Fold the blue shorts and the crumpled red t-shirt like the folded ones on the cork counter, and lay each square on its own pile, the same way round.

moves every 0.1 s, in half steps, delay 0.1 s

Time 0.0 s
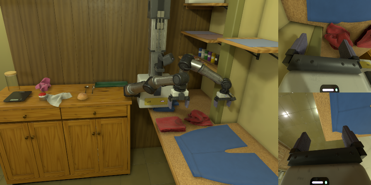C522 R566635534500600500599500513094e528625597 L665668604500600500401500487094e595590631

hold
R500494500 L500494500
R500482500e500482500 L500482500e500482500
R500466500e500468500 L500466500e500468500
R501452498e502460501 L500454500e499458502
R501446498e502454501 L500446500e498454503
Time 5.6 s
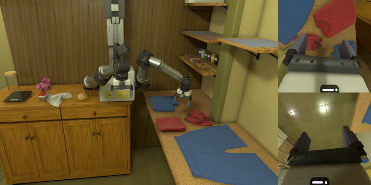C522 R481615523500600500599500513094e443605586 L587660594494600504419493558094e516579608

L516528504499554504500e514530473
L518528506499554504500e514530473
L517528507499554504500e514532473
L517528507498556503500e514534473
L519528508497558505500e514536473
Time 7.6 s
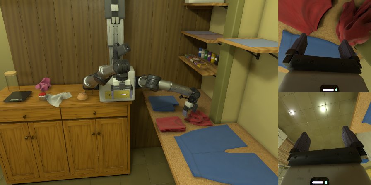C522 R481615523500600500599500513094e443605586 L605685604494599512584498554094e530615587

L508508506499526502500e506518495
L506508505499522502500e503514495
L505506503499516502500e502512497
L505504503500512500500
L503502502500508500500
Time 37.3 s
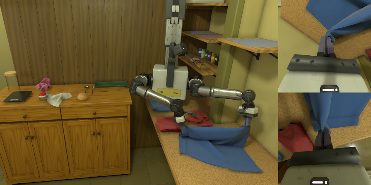C522 R583686553533594501486506401004e502630599 L673661523503596474446524581003e607627585

R499514484500502510500 L503530468496488502500
R498514482499500509500 L501534464496486502500
R497516480499500509500 L501534461494486501500
R498518482500500510500 L502536460494488501500
R498518482500500510500 L504538461494488501500
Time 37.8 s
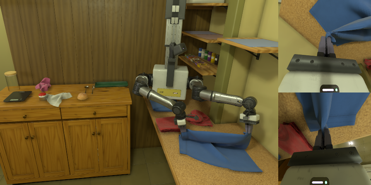C522 R582690549525597501486505401004e508631598 L674669514505596471436525573003e611632583

R500516480499500509500 L505538462494486501500
R498516482499500509500 L504538464493486503500
R497518483500502510500 L502538467493486503500
R498518486500502510500 L504538471496488502500
R498518486500500510500 L503538472496490502500
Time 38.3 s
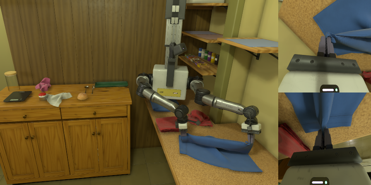C522 R582695543516599501485503401004e517635598 L675681504507594467426527562003e619640580

R498518486501500508500 L503538475496490502500
R497520488503500507500 L504540478496490502500
R498522489503500507500 L501542478496490502500
R497522490501500508500 L501544481498492503500
R499520492501500508500 L501542481498492503500
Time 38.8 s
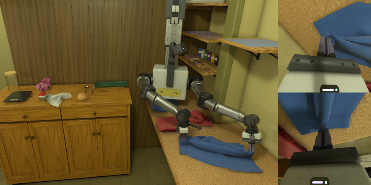C522 R582700540509600503485504401004e523639597 L675691498507594465421527555003e623646580

R499518492503500507500 L503540482496490502500
R497516493503500507500 L503534485496490502500
R497512493503500507500 L502528487496492502500
R498510496503500507500 L503520490497492500500
L501510496
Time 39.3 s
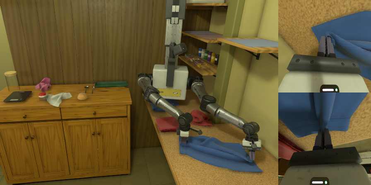C522 R581705538503600505485505401004e529643598 L675701493508593464416526548003e629652579

R500502500
L498500499499500502500
hold
L502500501500500500500
L500500500
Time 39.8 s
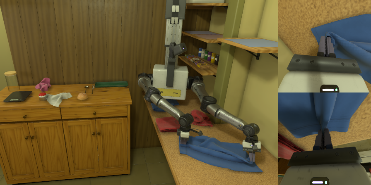C522 R581706538501600505485505401004e531644598 L676702493508593463415525546003e630652579

hold
hold
hold
R498504499503500500500 L501506498
R498510499507500500500 L502514497498498499500
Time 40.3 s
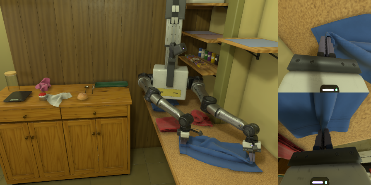C522 R581706538501600505485505401004e531644598 L675702493508593463415525546003e630652579

R501514498508500499500 L503518495497496500500
R501516496508500499500 L505520494
R499516494507500500500 L506520492497498500500
R501514496507500500500 L505520494496498499500
R500512497508500499500 L503516495
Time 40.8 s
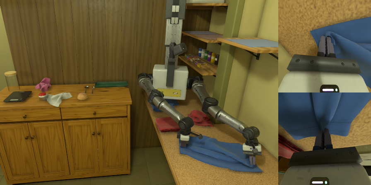C522 R581710537502599513485513402004e537649599 L676707491508592462414526544003e633655580

R500508497508500499510 L503512495497498500510
R500502493502498501505 L506504495497498500508
R500502493496500502515 L508500496498500499518
R496502492e504508505 L507498497498500499500
Re509508504 L502500497497500500500
